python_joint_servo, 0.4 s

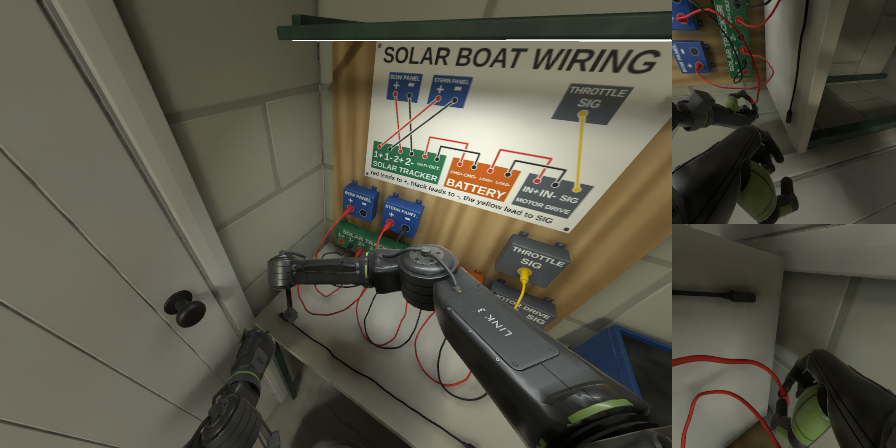R joints 75 -6 -102 68 34 -66 -6, 569 84 84, 63 -54 -56, 30 83 -47, 4, tips 18 32 107, 18 56 109, 7 45 64, -10 43 56, -22 41 52. L joints -14 29 -38 134 -39 -72 -2, 348 209 58, 44 64 -63, -82 57 0, 11, tips 17 -29 107, 17 -65 108, 6 -43 74, -10 -40 66, -21 -39 60. Torso joints 464. Base. Head -2 39. Camera 108 -1 644, 77 -3 -63, -3 -100 0
right.servo_j([1.303, -0.104, -1.786, 1.184, 0.592, -1.150, -0.107])
right.gripper.move(0.004)
right.move_thumb(0.018, 0.032, 0.107)
right.move_index(0.018, 0.056, 0.109)
right.move_middle(0.007, 0.045, 0.064)
right.move_ring(-0.010, 0.043, 0.056)
right.move_little(-0.022, 0.041, 0.052)
left.servo_j([-0.251, 0.510, -0.665, 2.337, -0.672, -1.263, -0.041])
left.gripper.move(0.011)
left.move_thumb(0.017, -0.029, 0.107)
left.move_index(0.017, -0.065, 0.108)
left.move_middle(0.006, -0.043, 0.074)
left.move_ring(-0.010, -0.040, 0.066)
left.move_little(-0.021, -0.039, 0.060)
torso.move(0.464)
base.move(0.000, 0.000, 0.000)
head.move(-0.034, 0.682)

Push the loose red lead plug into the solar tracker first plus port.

right.servo_j([1.228, -0.144, -1.628, 0.966, 0.544, -1.213, -0.244])
right.gripper.move(0.000)
right.move_thumb(0.018, 0.039, 0.103)
right.move_index(0.020, 0.046, 0.104)
right.move_middle(0.007, 0.045, 0.063)
right.move_little(-0.021, 0.042, 0.051)
left.servo_j([-0.252, 0.510, -0.665, 2.335, -0.674, -1.261, -0.038])
left.move_middle(0.006, -0.043, 0.075)
left.move_ring(-0.010, -0.040, 0.067)
torso.move(0.465)
head.move(-0.032, 0.681)
